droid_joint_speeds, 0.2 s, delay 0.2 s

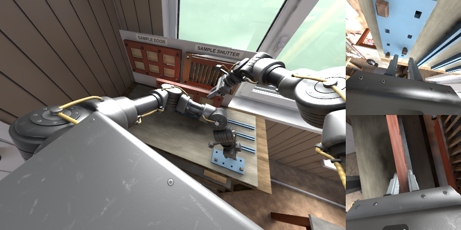R joints 98 -16 -134 42 -21 51 -100, 629 137 238, -11 49 -87, 97 22 0, 22. L joints 62 5 -92 89 -45 -26 78, 454 -132 71, 13 -56 -82, 97 23 0, 28. Torso joints 762. Base. Head 34 54. Camera 108 41 708, 48 33 -81, 56 -83 0

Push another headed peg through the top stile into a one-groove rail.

[0.00, 0.00, 0.00, 0.00, 0.00, 0.00, 0.00, 1.00, -0.03, -0.01, -0.02, -0.07, 0.04, 0.04, -0.08, 0.75, 0.000, 0.000, 0.000, 0.00, 0.00, 0.00]
